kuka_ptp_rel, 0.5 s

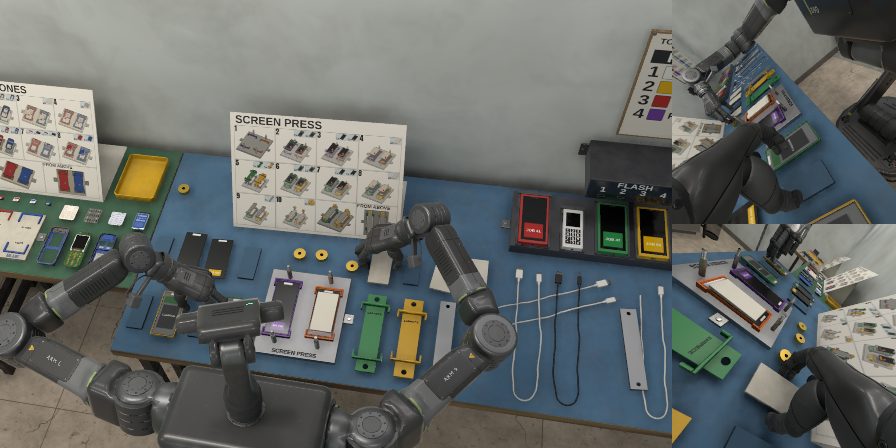R joints 85 40 -70 77 109 -77 -57, 554 -158 18, 0 2 -100, 0 100 2, 57, tips 15 11 125, 24 83 126, 6 83 125, -10 40 66, -22 39 60. L joints 78 76 -61 125 117 -72 -44, 346 221 62, 0 -2 -100, 0 100 -2, 61, tips 15 -9 125, 23 -84 125, 6 -85 126, -10 -40 66, -21 -39 59. Torso joints 200. Base. Camera -438 -334 1635, 55 15 -82, 19 -98 -6

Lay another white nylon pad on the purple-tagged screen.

R: GRIP(42.5)
R: SET_thumb({thumb_x -1.0, thumb_y 5.2, thumb_z 0.0})
R: SET_index({index_x 0.0, index_y -9.8, index_z 0.0})
R: SET_middle({middle_x 0.0, middle_y -6.9, middle_z 0.1})
L: GRIP(60.5)
